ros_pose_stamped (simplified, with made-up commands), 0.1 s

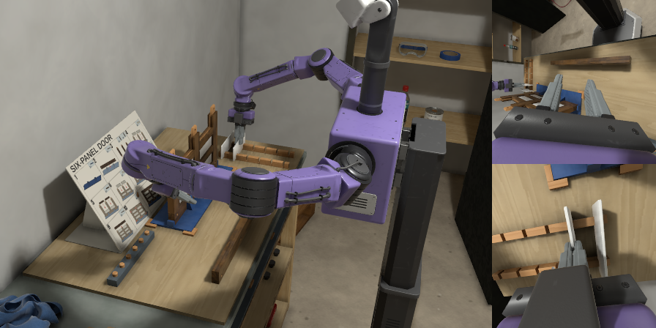R 550 -458 921, -1 25 -97, 100 1 -1, 5. L 459 240 1122, -40 -59 -70, 12 73 -68, 40. Base. Camera -21 1411 1924, 24 -84 -49, -96 -29 3
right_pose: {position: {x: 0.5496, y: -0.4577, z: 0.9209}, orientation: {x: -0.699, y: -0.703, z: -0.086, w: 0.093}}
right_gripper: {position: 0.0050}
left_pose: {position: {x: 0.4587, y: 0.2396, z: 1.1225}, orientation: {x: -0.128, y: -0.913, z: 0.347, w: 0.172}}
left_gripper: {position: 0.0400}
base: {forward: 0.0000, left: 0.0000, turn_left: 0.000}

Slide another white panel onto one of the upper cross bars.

right_pose: {position: {x: 0.5498, y: -0.4577, z: 0.9368}, orientation: {x: -0.699, y: -0.703, z: -0.087, w: 0.093}}
right_gripper: {position: 0.0003}
left_pose: {position: {x: 0.4589, y: 0.2398, z: 1.1224}, orientation: {x: -0.128, y: -0.913, z: 0.347, w: 0.171}}
